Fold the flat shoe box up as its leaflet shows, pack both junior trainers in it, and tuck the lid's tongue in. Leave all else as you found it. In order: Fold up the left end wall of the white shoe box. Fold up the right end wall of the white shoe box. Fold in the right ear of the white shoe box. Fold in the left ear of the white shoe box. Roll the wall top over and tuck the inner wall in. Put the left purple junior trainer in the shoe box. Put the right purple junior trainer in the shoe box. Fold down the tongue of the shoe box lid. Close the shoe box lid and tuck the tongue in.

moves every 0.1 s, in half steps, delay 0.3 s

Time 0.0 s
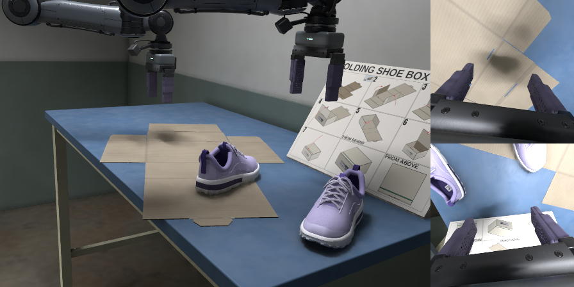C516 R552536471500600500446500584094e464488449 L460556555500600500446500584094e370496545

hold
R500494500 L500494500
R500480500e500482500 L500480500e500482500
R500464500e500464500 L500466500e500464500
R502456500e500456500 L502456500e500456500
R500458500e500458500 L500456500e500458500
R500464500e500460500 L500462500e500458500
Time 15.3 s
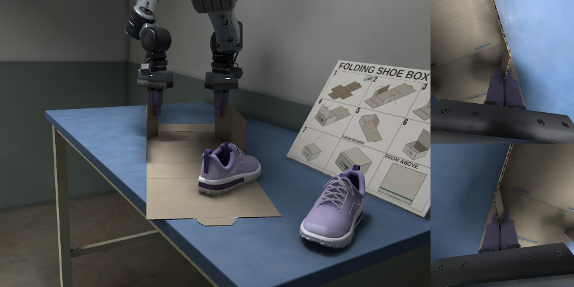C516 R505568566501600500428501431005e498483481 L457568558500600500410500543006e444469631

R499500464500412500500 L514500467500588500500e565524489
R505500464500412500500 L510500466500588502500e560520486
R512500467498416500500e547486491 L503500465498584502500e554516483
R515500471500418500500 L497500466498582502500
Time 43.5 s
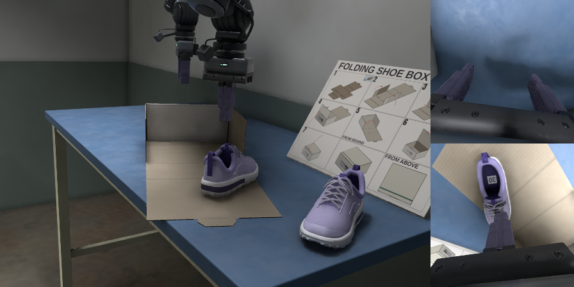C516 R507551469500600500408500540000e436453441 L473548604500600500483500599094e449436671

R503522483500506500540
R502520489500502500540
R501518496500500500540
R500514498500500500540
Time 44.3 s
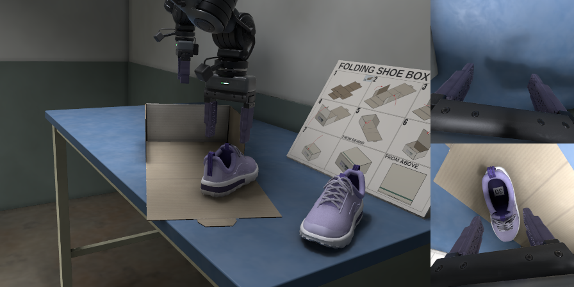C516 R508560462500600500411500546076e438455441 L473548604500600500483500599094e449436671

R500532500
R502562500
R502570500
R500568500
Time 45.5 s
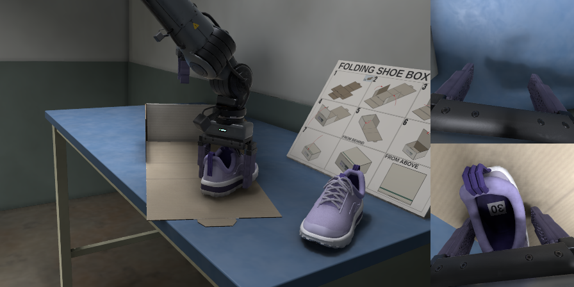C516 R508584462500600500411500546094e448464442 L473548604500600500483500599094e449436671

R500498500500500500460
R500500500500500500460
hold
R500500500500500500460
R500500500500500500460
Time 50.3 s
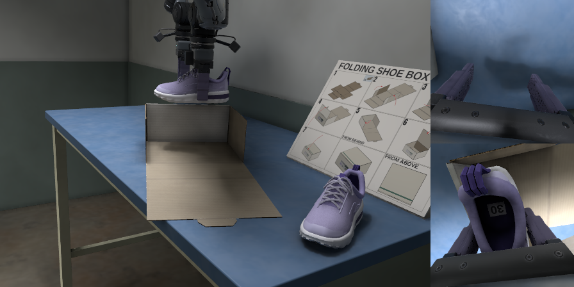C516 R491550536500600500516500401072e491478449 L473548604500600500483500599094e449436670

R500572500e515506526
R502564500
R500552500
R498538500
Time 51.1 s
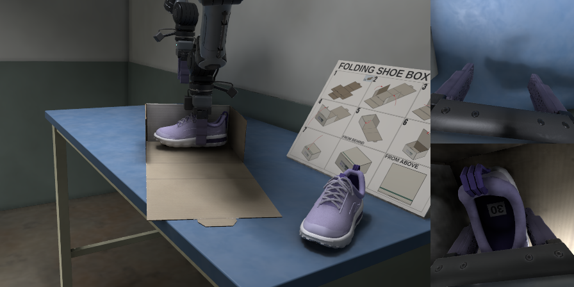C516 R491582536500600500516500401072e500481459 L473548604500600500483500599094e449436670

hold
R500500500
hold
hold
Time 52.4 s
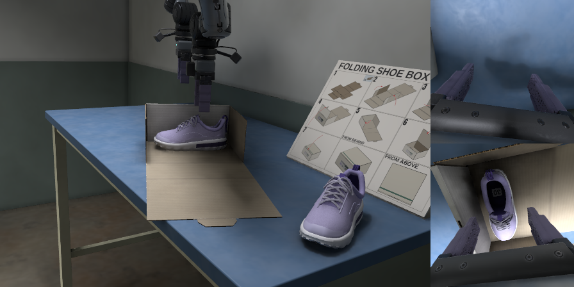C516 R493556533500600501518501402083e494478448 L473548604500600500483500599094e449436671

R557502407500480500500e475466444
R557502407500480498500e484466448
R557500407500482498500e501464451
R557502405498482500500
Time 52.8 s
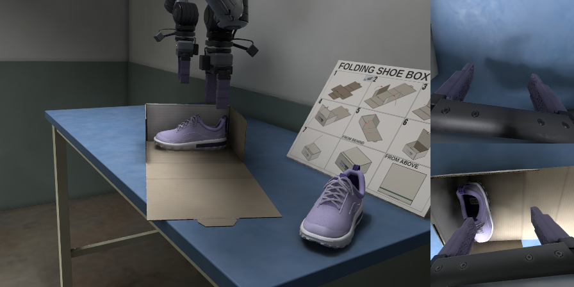C516 R501552519500600500529500404093e486472436 L473548604500600500483500599094e449436671

R557502405498480500500
R557502405500480500500
R557502405500482500500
R557502407500482500500
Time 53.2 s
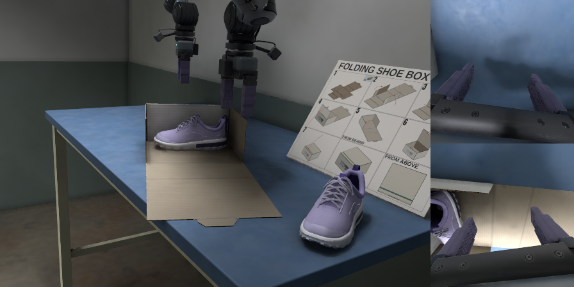C516 R515552495500600500544500410093e485464424 L473548604500600500483500599094e449436671

R558502409500480500500
R557502407500480500500
R556500408500482500500
R556500408500482500500
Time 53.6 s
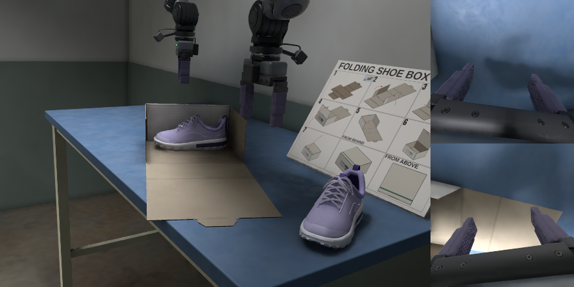C516 R526552477500600500556500417093e492453413 L473548604500600500483500599094e449436671

R556502408500480500500
R557502407500480500500
R556502408500482500500e510480490
R554504410500482500500
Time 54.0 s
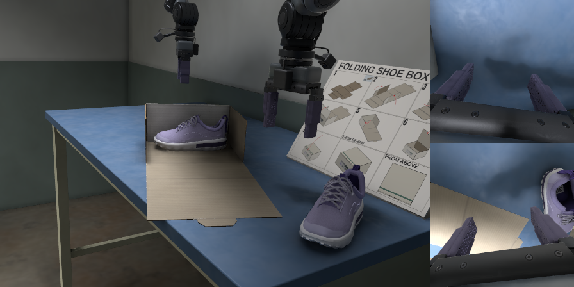C516 R540553454500600500569500427093e497443407 L473548604500600500483500599094e449436671

R551508415500482500500
R545510428500484498500
R532516445500490498500
R517526470498494500500
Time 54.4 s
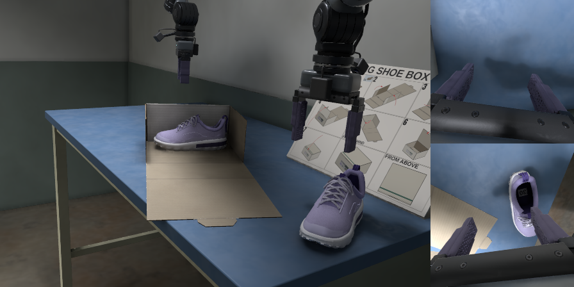C516 R552553433500600500579501438093e500438404 L473548604500600500483500599094e449436671

R506530491
R502520500
hold
hold
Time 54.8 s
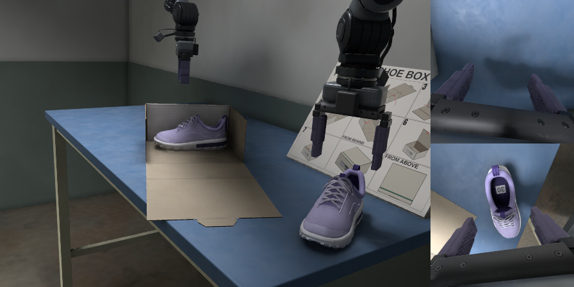C516 R558558423500600500583500444093e503440406 L473548604500600500483500599094e449436671

hold
R501530506
R504558509502498500500
R504570509
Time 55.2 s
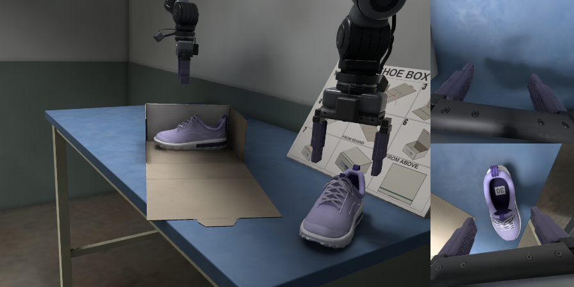C516 R558559423500600500583500444093e504442407 L473548604500600500483500599094e449436671

R504568501
R500562498
R498552500
R500540500
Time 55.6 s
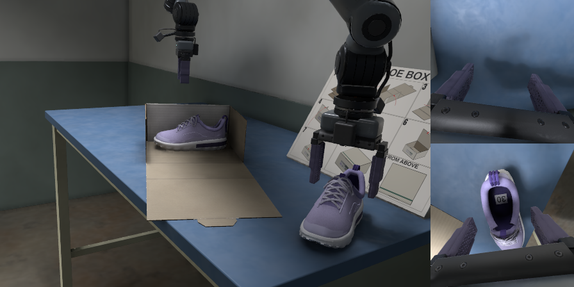C516 R559572425500600501584501445093e506449412 L473548604500600500483500599094e449436671

R500528500
R500514500
hold
hold
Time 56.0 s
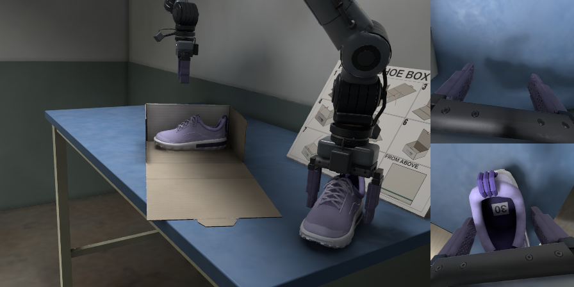C516 R559583424500600501583500445093e510456419 L473548604500600500483500599094e449436671

R500500500500500500460
R500500500500500500460
R500500500500500500460
hold
R500500500500500500460
R500500500500500500460
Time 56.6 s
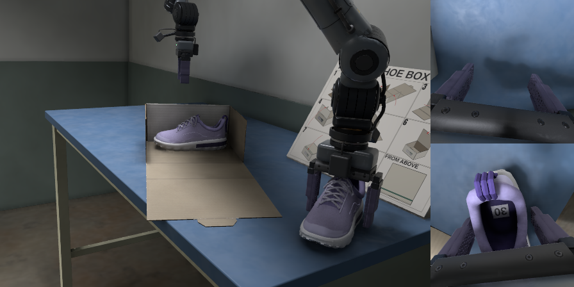C516 R559584424500600500584500445093e510457421 L473548604500600500483500599094e449436671

R500500500500500500490
R500500500500500500490
R500500500500500500490
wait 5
R500454500
R500408500
R501388494
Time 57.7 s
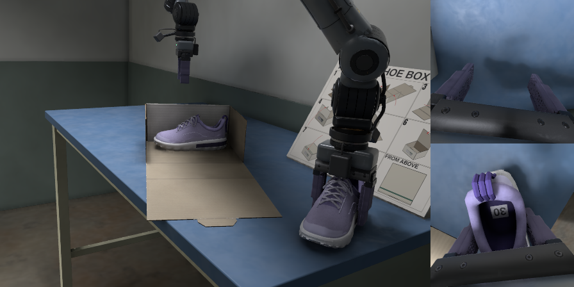C516 R559584424500600500584500445072e510457421 L473548604500600500483500599094e449436671

R498392500
R490406514500504500500
R481424526500508500500
R466448547500512502500
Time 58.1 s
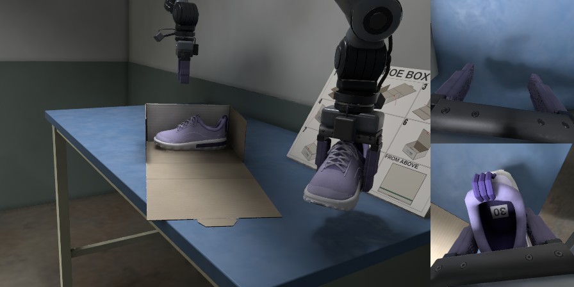C516 R559568424500600500584500445072e506447411 L473548604500600500483500599094e449436671

R453472564500516502500
R442488578500520500500
R437496584500522500500
R437500585500524500500
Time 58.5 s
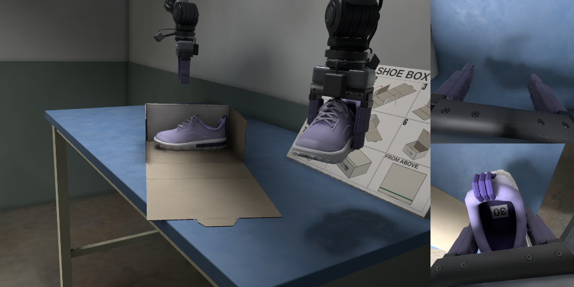C516 R554550432500600500579500439072e502435403 L473548604500600500483500599094e449436671

R437500587500524500500
R435500588500522502500
R435500588500522502500
R437500587500522500500
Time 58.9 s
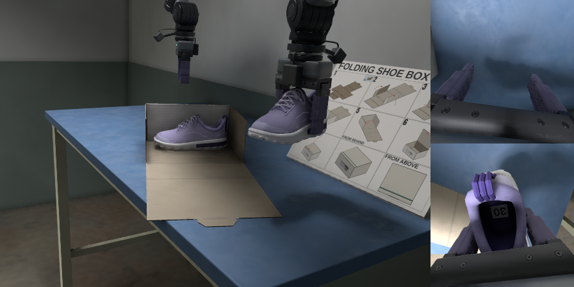C516 R540549451500600500567500426072e498437403 L473548604500600500483500599094e449436671

R437500587500522500500
R437500585500524500500e468548533
R435500586500524500500e462550538
R435498586500522500500
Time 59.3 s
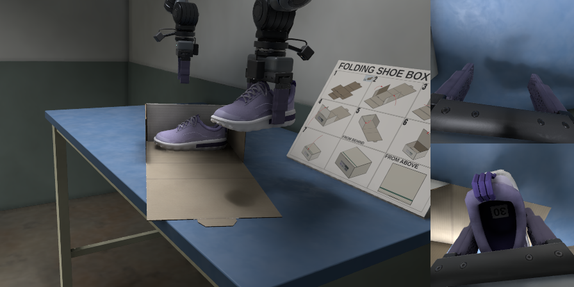C516 R526549470500600500553500416072e494445407 L473548604500600500483500599094e449436671

R437498587500522500500
R437500587500522500500
R437500585500522502500
R443498574500520500500
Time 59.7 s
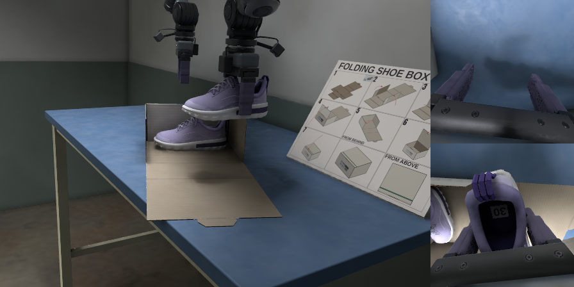C516 R512549490500600500537500407072e487456416 L473548604500600500483500599094e449436670

R453500562500518500500
R466500545500512500500
R476500533502508500500
R487498517
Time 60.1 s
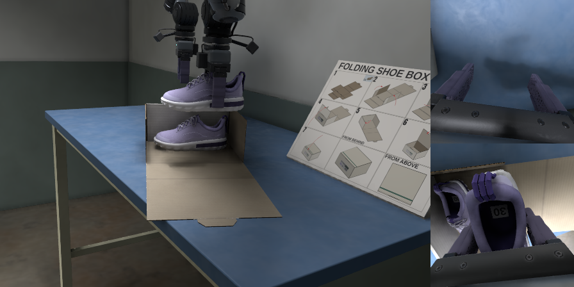C516 R499549508500600500522500402072e484464425 L473548604500600500483500599094e449436670

hold
hold
R500500500
R500506500
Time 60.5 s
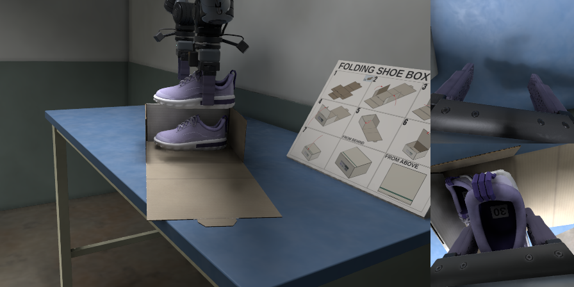C516 R495549514501600500517500401072e489467428 L473548604500600500483500599094e449436670

R500532500
R500560502e521512516
R502572502e518514521
R498574498e519514525
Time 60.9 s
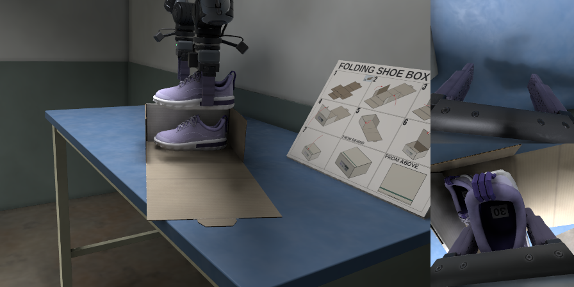C516 R494551514500600500517500401072e489467428 L473548604500600500483500599094e449436670

R500574498
R502572500
R500564500
R500552500
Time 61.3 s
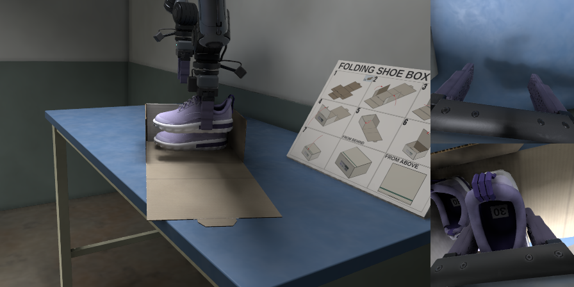C516 R495567514500600500517500401072e494470433 L473548604500600500483500599094e449436671

R498538500
R498528500500500500511
R500514498
hold
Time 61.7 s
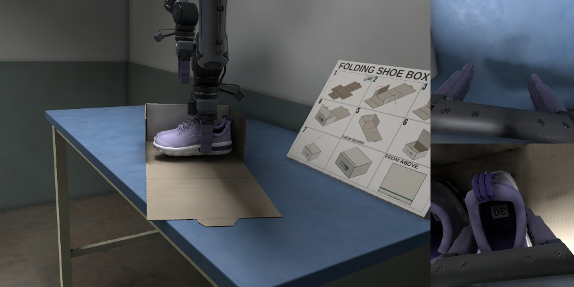C516 R495579514500600500517500401072e496473439 L473548604500600500483500599094e449436670

R500500500
hold
hold
hold
